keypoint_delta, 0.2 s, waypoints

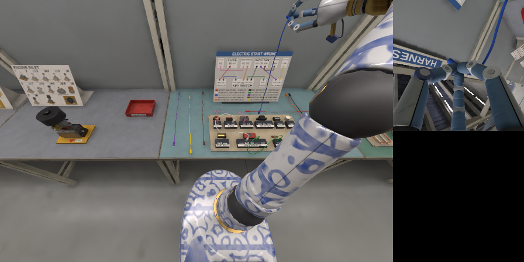R 324 139 573, -47 38 80, -88 -8 -47, 1, tips 0 -10 146, 9 1 143, -5 4 142. Base. Head 0 55. Camera 771, 0 82 57, 100 0 0

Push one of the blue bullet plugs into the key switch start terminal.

R499500501495500497503500501t500504498i488496492m509498495
